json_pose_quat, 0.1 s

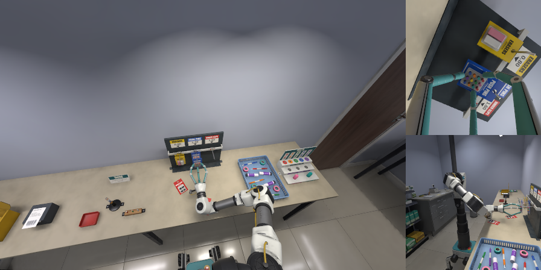R 652 -68 155, 100 -1 5, -5 1 100, 52, tips 0 -32 199, 28 17 199, -28 17 199. Base. Camera 66 -19 1100, 69 -11 -72, -15 -99 0
{"arm": {"position": [0.652, -0.068, 0.155], "rotation": [0.518, 0.488, 0.485, 0.509], "gripper": 0.052, "thumb": [0.000, -0.032, 0.199], "index": [0.028, 0.017, 0.199], "middle": [-0.028, 0.017, 0.199]}, "base": [0.000, 0.000, 0.000]}

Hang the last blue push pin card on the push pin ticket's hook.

{"arm": {"position": [0.680, -0.068, 0.153], "rotation": [0.517, 0.488, 0.486, 0.508], "gripper": 0.037, "thumb": [0.000, -0.027, 0.197], "index": [0.017, 0.013, 0.197], "middle": [-0.017, 0.012, 0.197]}}
